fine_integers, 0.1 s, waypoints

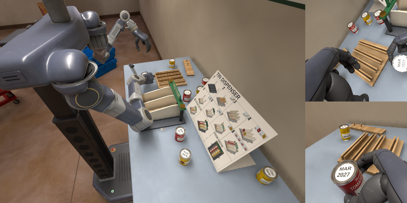R 325 324 74, -7 71 -70, 97 21 11, 47, tips 15 15 124, 23 77 126, 7 78 125, -10 41 57, -21 40 52. L 333 439 244, 0 0 -100, -87 50 0, 52, tips 15 -13 124, 24 -80 125, 6 -80 125, -10 -40 66, -21 -39 60. Base. Camera 247 -596 720, 9 71 -69, 98 -17 -5
32531,32395,7360,-15228,-19735,-7636,4725,1456,1506,12441,2328,7710,12572,651,7752,12509,-971,4137,5731,-2141,4007,5184,33295,43888,24419,15777,-27156,43,5204,1501,-1315,12413,2381,-8011,12524,627,-8027,12523,-991,-3997,6587,-2128,-3919,5951,0,0,0

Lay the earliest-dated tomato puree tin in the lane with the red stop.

32174,29884,8626,-13686,-23220,-6362,3368,1692,3723,12088,2230,6575,12413,640,6617,12275,-976,4163,5682,-2107,4029,5135,33243,43876,24416,15781,-27158,35,5214,1505,-1311,12413,2379,-8026,12524,621,-8071,12517,-997,-4028,6554,-2098,-3924,5960,6,-4,-6
